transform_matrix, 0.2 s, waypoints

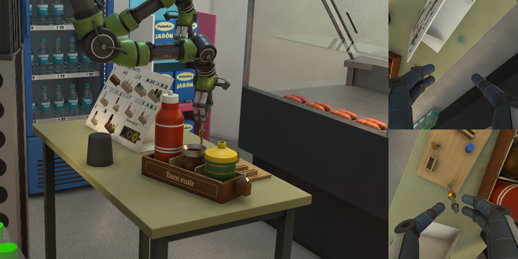R 541 -34 159, -7 -11 -99, -49 -86 13, 28, tips 0 -23 145, 12 23 147, -12 22 146. L 502 235 343, 0 0 -100, 46 89 0, 64, tips 0 41 146, 12 -40 147, -12 -40 147. Base. Camera 247 -1935 666, 13 95 -28, 99 -13 5
right matrix: 0.871 -0.486 -0.067 0.541 -0.491 -0.864 -0.111 -0.034 -0.004 0.130 -0.992 0.159; gripper: 0.028; thumb: 0.000 -0.023 0.145; index: 0.012 0.023 0.147; middle: -0.012 0.022 0.146
left matrix: -0.885 0.465 0.001 0.502 0.465 0.885 -0.005 0.235 -0.003 -0.004 -1.000 0.343; gripper: 0.064; thumb: 0.000 0.041 0.146; index: 0.012 -0.040 0.147; middle: -0.012 -0.040 0.147
base: 0.000 0.000 0.000

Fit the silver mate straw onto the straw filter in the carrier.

right matrix: 0.871 -0.487 -0.065 0.540 -0.491 -0.864 -0.110 -0.035 -0.003 0.128 -0.992 0.129; gripper: 0.029; thumb: 0.000 -0.024 0.145; index: 0.012 0.022 0.146
left matrix: -0.885 0.465 0.001 0.502 0.465 0.885 -0.004 0.235 -0.003 -0.003 -1.000 0.343; index: 0.012 -0.039 0.147
